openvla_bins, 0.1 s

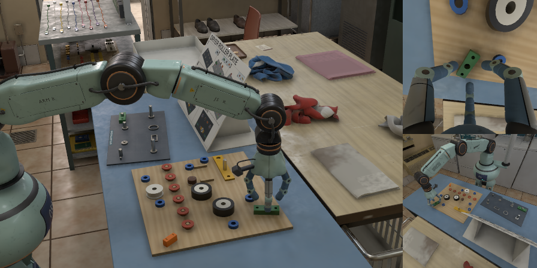R 172 170 1327, 4 88 48, 8 -48 87, 51, tips 0 -33 147, 30 16 147, -29 16 147. Base. Camera 1685, -4 -88 -47

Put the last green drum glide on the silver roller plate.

128 130 128 128 129 128 92 128 128 128 128 128 128 128 128 128 128 128 128
